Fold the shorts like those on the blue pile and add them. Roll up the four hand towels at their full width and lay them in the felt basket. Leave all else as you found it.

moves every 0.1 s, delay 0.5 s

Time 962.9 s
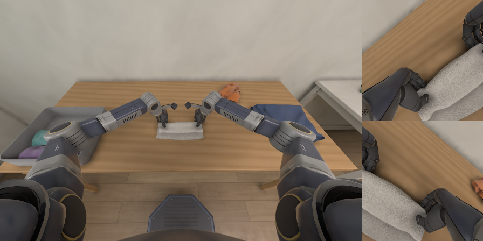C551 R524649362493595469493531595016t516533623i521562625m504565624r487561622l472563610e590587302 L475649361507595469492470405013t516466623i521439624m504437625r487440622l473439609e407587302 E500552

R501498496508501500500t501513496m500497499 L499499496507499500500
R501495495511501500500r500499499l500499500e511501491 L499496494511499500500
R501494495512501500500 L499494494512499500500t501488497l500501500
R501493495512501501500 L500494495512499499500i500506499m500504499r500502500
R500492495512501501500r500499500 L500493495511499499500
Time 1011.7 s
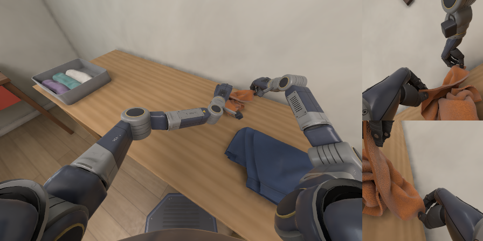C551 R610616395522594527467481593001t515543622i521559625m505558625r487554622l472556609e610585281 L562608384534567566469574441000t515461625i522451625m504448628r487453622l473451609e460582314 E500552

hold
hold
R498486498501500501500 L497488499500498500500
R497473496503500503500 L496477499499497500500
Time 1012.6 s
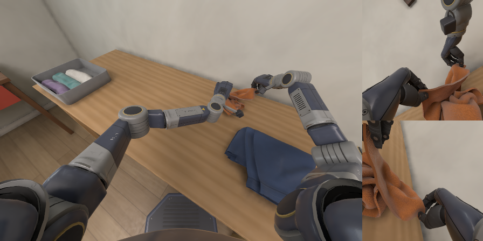C551 R609610394521594527467481593001t515543622i521559625m505558625r488554622l472556609e611583281 L561604384533567566470574440000t515461625i522451625m504448628r487453622l473451609e459581315 E500552

R496468496503499503500 L494473499499496500500
R493469494503500504500 L491473497498496499500
R489470492503501505500 L487472497498495499500
R487471492503502505500 L485472496498495500500e497484503
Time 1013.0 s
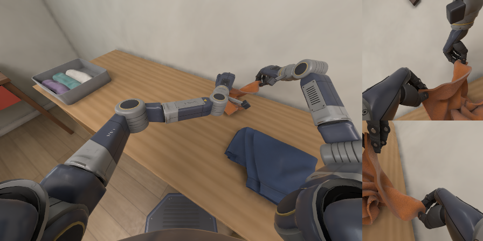C551 R608597393515594532467475591001t515543622i521559625m505558625r487554622l472556609e613579280 L559592384529569566474572436000t515461625i522451625m504448628r487453622l473451609e459575317 E500552

R487471492503502505500 L485472495498496500500e496482503
R487471491504502505500 L485472496497496500500
R487471491504502505500 L485472496497495499500
R488471492503502505500e503490497 L486472496498495499500
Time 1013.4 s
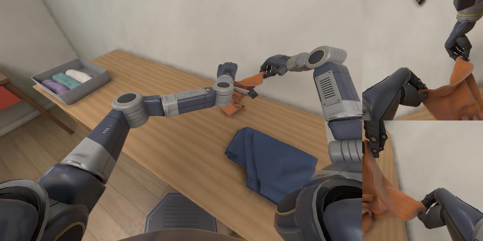C551 R606583391509593536468469589001t515543622i521559625m505558625r487554622l472556609e615575280 L556581383525571566477570433000t516461625i522450625m504448628r487453622l473451609e459569317 E500552

R487471492503502505500 L485473496498496500500
R483475490503502504500 L482476494498496500500
R481479489502502503500 L480479492498497500500
R480480489502502503500 L479479492498497499500
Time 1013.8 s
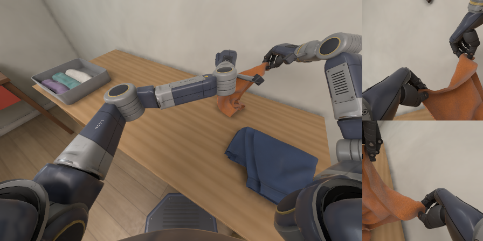C551 R600571388503591541473462588001t514543622i521559625m505558625r487554622l472556609e616572278 L550569382521573565482568429000t516461625i522450626m504448628r487453622l473451609e457562319 E500552

R480480489503502503500 L478480492e488490501
R480481488502502503500 L479481492499498500500e486488500
R480481488502502503500 L479481492498497500500
R479481489502502503500 L479481491498497499500
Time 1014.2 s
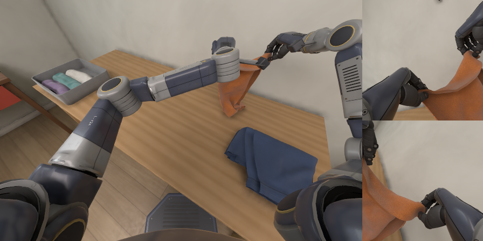C551 R594559385498589545479456587001t514543622i521559625m505558625r487554622l472556609e617569277 L544558380517575563487565425000t516461625i522450626m504448628r487453622l473451609e455557319 E500552

R480479489502501503500e500488502 L479479491499497499500
R479480489502501503500 L479480492498497500500
R479480488503502503500 L479480492498497500500
R480481488502502503500 L479481491498498499500
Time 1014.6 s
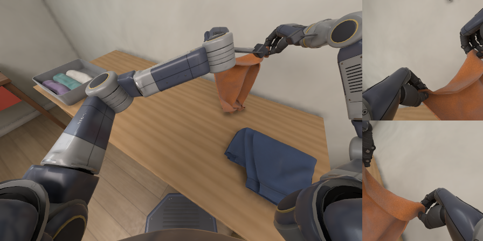C551 R586551381496588548484452586001t514543622i521559625m505559625r487554622l472556609e618566277 L535550377516577562491564424000t516461625i522450626m504448628r487453622l473451609e449553319 E500552

R480482489502502503500 L478481492499498499500
R476484490502502502500 L477484492499498500500
R474488490501502502500e497487506 L475489491e482494497
R474490490501502502500 L473491491499499500500e481496497
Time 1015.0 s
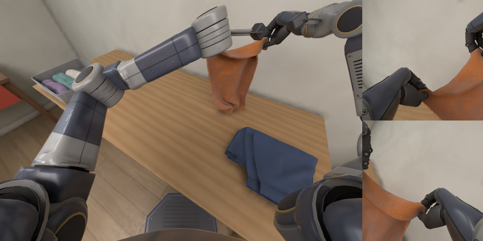C551 R577542377493586551488449585001t514543622i521559625m505559625r487554622l472556609e618561278 L526541374514578561495562422000t516461625i522450626m504448627r487453622l473451609e444548319 E500552

R474491489502501501500 L473490492e481496496
R474490489502501501500 L474490492500499500500
R475490490501502501500 L474490492500498500500
R474490490501502501500e488490516 L474490491
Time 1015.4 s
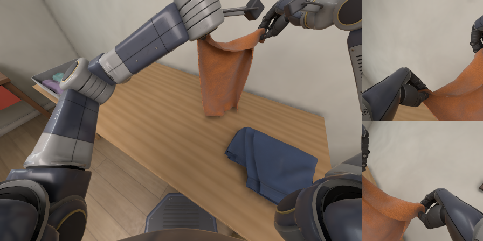C551 R568535372491584554493445584001t514543622i521559625m505559625r487554622l472556609e617557280 L517533371513579560497560420000t516461625i522450626m504448627r487453622l473451609e439545318 E500552

R474491490501502502500e485495520 L473491491499499500500
R474490490501502502500e485494519 L473491492
R474490490501502501500e483494520 L474491492499499500500
R475492491501501500500e481497521 L475492492
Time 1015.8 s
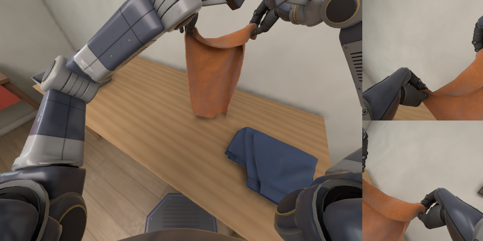C551 R557531368490582556497443582001t514543622i521559625m505559625r487554622l472556609e615551283 L505529368512580559498560420000t516461625i522450626m504448627r487453622l473451609e430544317 E500552

R476495492 L476494493
R476496493 L476496494
R476495494e483494515 L476496494
R476495494e478499519 L476496493
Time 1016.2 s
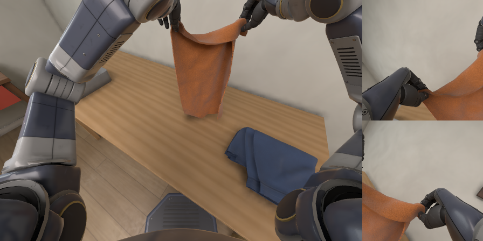C551 R546527365490581558501442582001t514543622i521559625m505559625r487554622l472556609e610548290 L494526364511580559500559419000t516461625i522450626m504448627r487453622l473451609e422544314 E500552

R478496494 L477496494
R487497495 L486497496
R496498497
hold
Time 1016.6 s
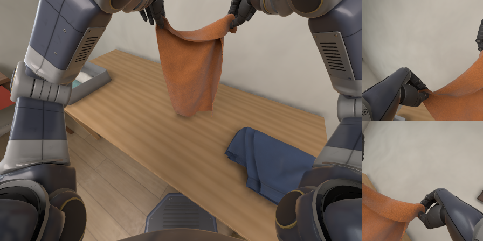C551 R536524362491581558502442581001t514543622i521559625m505559625r487554622l472556609e603545297 L483523362511580558500559419000t516461625i522450626m504448627r487453622l473451609e415545312 E500552

hold
R500500499
hold
R499498499 L499498498
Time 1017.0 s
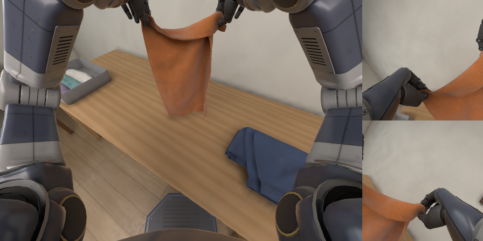C551 R527523360491581558501442581001t514543622i521559625m505559625r487554622l472556609e596543303 L475522360511581558500559419000t516461625i522450626m504448627r487453622l473451609e410546309 E500552

R500493499e500495501 L500492498e498493499
R500485498e500487501 L500484499e498484499
R500477498e500480500 L500478499e499479499
R500474498e498479500 L500475498e501479500
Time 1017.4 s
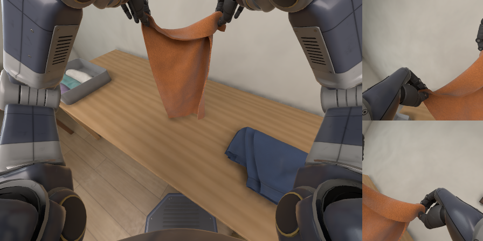C551 R527523360491581558502442581001t514543622i521559625m505559625r487554622l472556609e595543303 L475521360511581558500559419000t516461625i522450626m504448627r487453622l473451609e409546309 E500552

R500480498e499483501 L499480498e501483501
R500481499e500483501 L500481499e500483501
R500479499e500481500 L500479499e500481500
R500482499e500483500 L500482499e500484500
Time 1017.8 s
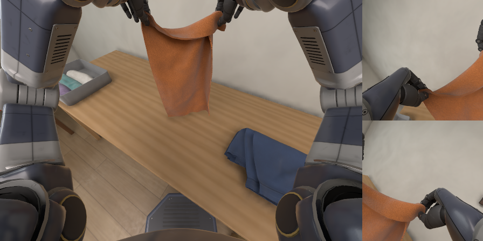C551 R527523360491581558501442581001t514543622i521559625m505559625r487554622l472556609e595543303 L475521360511581558500559419000t516461625i522450626m504448627r487453622l473451609e409546309 E500552

R500484498e500485500 L500484498e499485501
R500485498e502485500 L500486498e498486500
R500491498e502490500 L500491499e498491500
R500497499 L500497499
